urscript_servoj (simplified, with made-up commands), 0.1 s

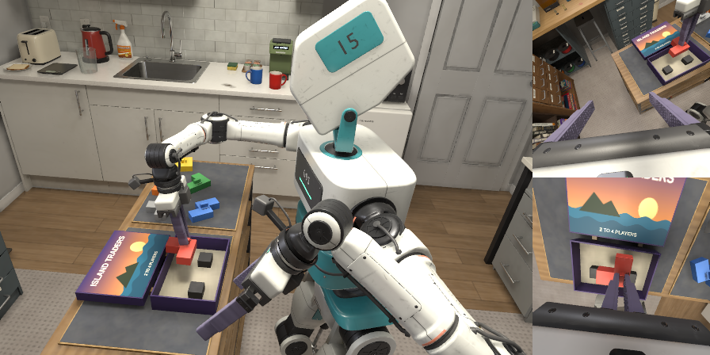R joints 89 24 -81 86 -81 100 80, 455 -81 133, -16 5 -99, -27 -96 0, 11. L joints 57 93 -18 131 -74 83 8, 386 314 301, 54 -23 -81, -55 -83 -13, 128. Torso joints 378. Base. Camera 441 796 854, -20 -83 -51, -98 20 5
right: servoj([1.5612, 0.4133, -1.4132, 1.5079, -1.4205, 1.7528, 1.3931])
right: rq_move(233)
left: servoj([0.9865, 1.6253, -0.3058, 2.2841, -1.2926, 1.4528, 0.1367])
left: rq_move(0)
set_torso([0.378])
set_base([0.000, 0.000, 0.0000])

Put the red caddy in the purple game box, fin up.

right: servoj([1.5325, 0.3964, -1.4197, 1.4559, -1.4140, 1.7449, 1.3575])
right: rq_move(255)
left: servoj([0.9865, 1.6284, -0.3071, 2.2839, -1.2901, 1.4497, 0.1348])
set_base([0.000, 0.000, 0.0003])
